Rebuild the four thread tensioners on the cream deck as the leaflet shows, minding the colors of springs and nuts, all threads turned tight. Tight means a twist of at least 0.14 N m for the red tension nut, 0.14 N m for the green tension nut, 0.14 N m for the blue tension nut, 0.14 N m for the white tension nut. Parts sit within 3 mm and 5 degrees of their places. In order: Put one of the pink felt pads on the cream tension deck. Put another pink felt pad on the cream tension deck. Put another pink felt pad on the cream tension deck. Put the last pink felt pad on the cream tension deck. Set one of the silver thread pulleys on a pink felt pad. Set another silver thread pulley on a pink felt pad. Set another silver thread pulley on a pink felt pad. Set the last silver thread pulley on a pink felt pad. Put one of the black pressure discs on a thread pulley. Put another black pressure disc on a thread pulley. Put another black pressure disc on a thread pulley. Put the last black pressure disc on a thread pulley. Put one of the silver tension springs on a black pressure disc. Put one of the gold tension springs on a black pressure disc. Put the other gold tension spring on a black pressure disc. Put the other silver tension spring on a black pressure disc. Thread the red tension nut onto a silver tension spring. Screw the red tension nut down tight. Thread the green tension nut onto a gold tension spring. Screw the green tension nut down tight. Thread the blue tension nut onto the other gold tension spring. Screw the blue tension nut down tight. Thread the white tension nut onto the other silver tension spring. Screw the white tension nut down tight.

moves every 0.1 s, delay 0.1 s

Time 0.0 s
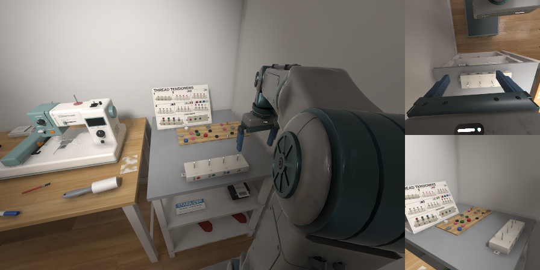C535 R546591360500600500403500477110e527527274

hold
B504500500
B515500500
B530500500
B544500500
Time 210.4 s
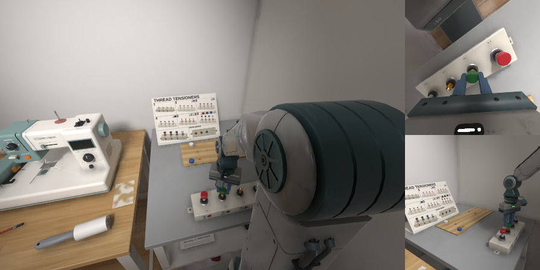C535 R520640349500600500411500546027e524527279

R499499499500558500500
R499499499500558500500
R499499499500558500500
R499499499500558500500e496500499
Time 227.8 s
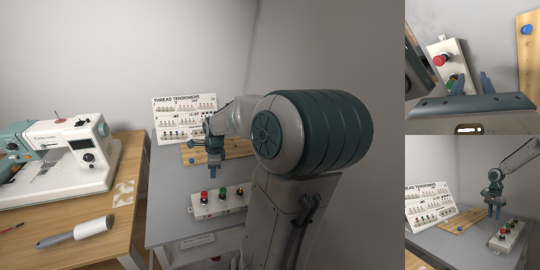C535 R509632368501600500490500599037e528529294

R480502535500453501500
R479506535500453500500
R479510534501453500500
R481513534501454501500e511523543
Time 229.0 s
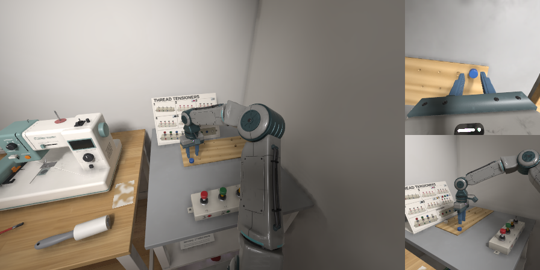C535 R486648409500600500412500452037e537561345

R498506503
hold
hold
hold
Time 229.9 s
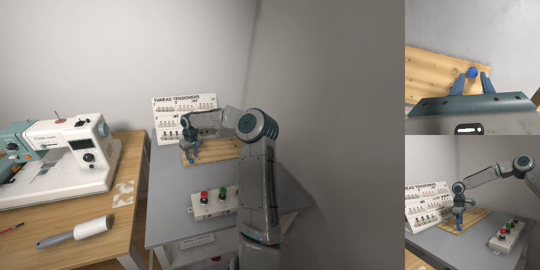C535 R485654411501600500416500446037e537564348

R500516500
R500509499
hold
hold
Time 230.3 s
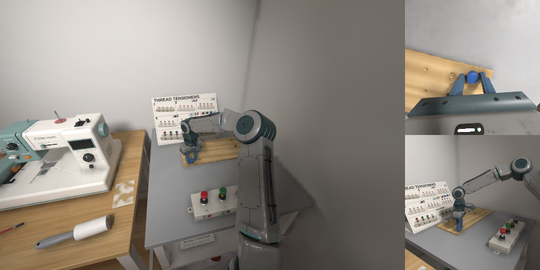C535 R485659411501600500416500446037e536565349

R500499500
R500499500500500500463
hold
R500500500
hold
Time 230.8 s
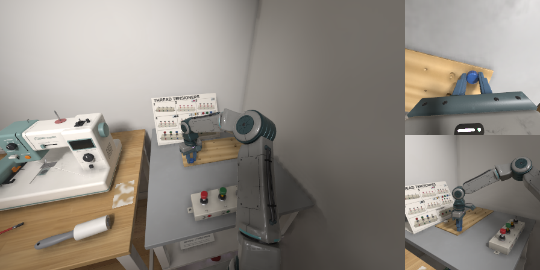C535 R485659411501600500416500446027e536565349

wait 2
R500490500
R501479499
R504471496500501500500
R509470490500502500500
R519471481500505500500e516476475
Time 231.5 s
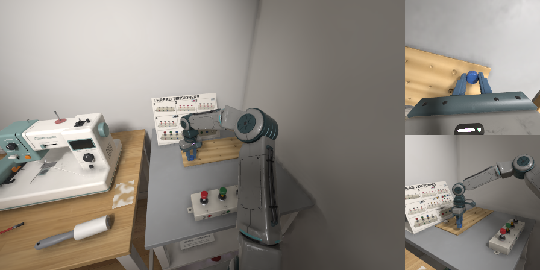C535 R486650410501600500415500447027e537560344

R527472471500508500500
R533475466500510500500
R534478464500510500500
R534479464499510500500
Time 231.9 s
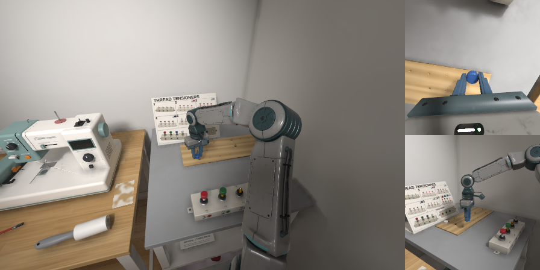C535 R497639398500600501410501457027e544547328

R535480464499510500500
R535483463499510500500e505475451
R536487462499510500500e500477450
R537492462499510499500e492479450
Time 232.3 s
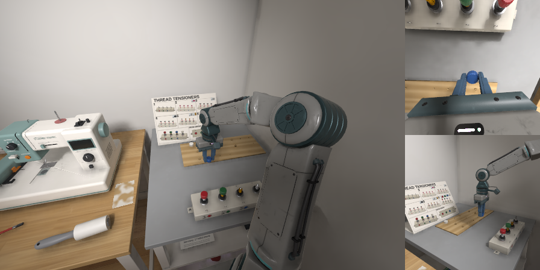C535 R511631383500600501405500470027e546536308

R537496462499510499500e483480451
R537498461499510500500
R537500461500510500500
R535502463500510500500
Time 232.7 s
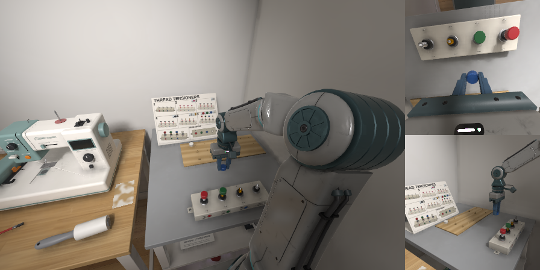C535 R526630367500600500401500484027e535529288

R532505466499509499500
R526510474499506500500
R518514483500503500500
R509510491
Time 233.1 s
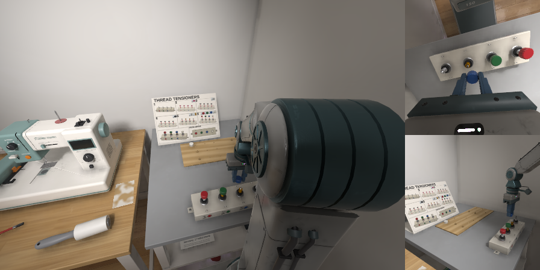C535 R538633354500600500400500495027e523527281

hold
R500500500
hold
hold
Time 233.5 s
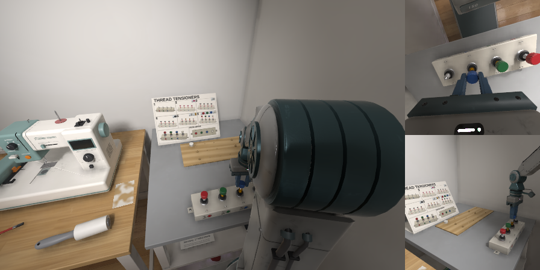C535 R539634353500600500400500495027e523527281

hold
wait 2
R500505500
R500510500
R500512500
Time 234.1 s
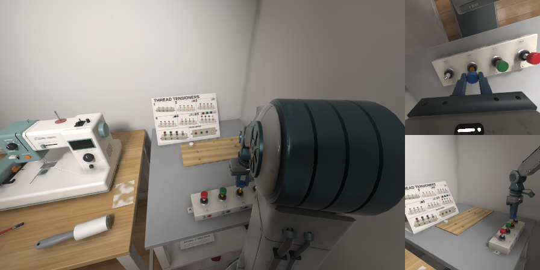C535 R539636353500600500400500496027e525527282

R500509500
R500505500
hold
hold
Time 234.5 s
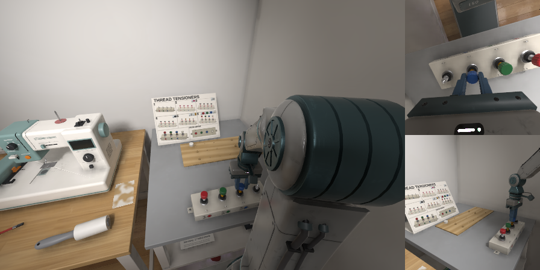C535 R539639353500600500400500495027e528528283

hold
R499500500
R499501500500504500500
R500501500500521500500
